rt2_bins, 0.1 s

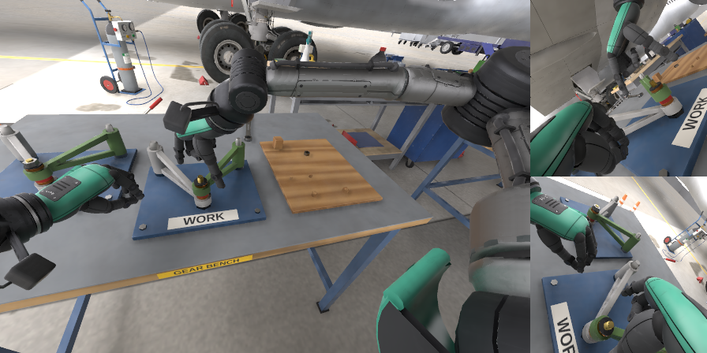R 504 -118 105, 0 0 -100, 90 44 0, 72, tips 15 -12 123, 15 106 123, 6 44 74, -10 40 66, -22 40 59. L 532 10 56, 36 -47 -80, -48 65 -59, 0, tips 15 -41 123, 21 -51 125, 4 -50 125, -12 -51 122, -27 -53 110. Base. Head -31 30. Camera 168 -47 373, 63 -45 -64, -51 -86 11

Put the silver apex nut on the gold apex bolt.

0 129 123 133 128 128 129 117 128 130 128 128 125 128 128 128 128 128 128 128 128 128 128 128 128 128 128 128 128 255 128 128 128 128 128 128 128 128 128 128 128 128 128 128 128 128 128 128 128 128
